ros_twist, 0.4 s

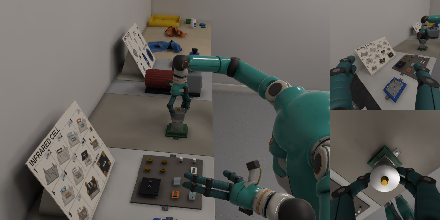R 491 -396 110, 0 0 -100, -73 -68 0, 52, tips 0 -36 145, 12 32 146, -12 33 147. L 461 369 313, 65 -75 -16, -75 -59 -29, 126, tips 0 75 145, 12 -74 147, -12 -74 147. Base. Camera 604 1105 869, -3 -89 -45, -100 2 3

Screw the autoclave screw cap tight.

right_twist: {linear: {x: 0.000, y: 0.000, z: 0.000}, angular: {x: 0.00, y: 0.00, z: 0.07}}
right_gripper: {position: 0.051}
right_thumb: {thumb_x: 0.000, thumb_y: -0.040, thumb_z: 0.008}
right_index: {index_x: 0.000, index_y: 0.026, index_z: 0.004}
right_middle: {middle_x: 0.000, middle_y: 0.030, middle_z: 0.005}
left_twist: {linear: {x: 0.000, y: 0.000, z: 0.000}, angular: {x: 0.00, y: 0.00, z: 0.00}}
left_gripper: {position: 0.126}
left_thumb: {thumb_x: 0.000, thumb_y: 0.000, thumb_z: 0.000}
left_index: {index_x: 0.000, index_y: 0.000, index_z: 0.000}
left_middle: {middle_x: 0.000, middle_y: 0.000, middle_z: 0.000}
cmd_vel: {linear: {x: 0.000, y: 0.000}, angular: {z: 0.000}}
